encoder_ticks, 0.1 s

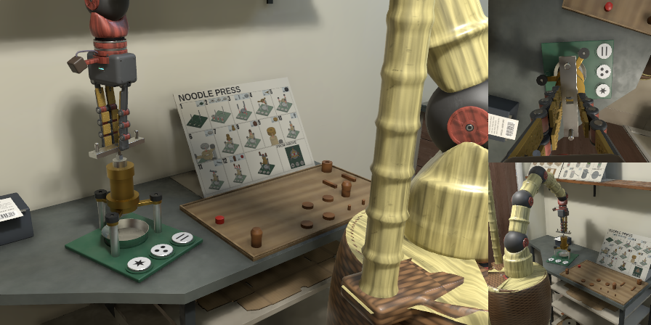R joints -36 26 22 74 0 57 95, 576 397 1049, 0 1 -100, -86 -51 -1, 24. Torso joints 264. Base. Camera -429 566 1372, 85 -39 -35, -41 -91 1
1640,2340,2304,2888,2053,2698,3126,24,264,0,0,2048

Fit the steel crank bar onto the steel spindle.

1642,2342,2307,2890,2056,2690,3121,0,264,0,0,2048
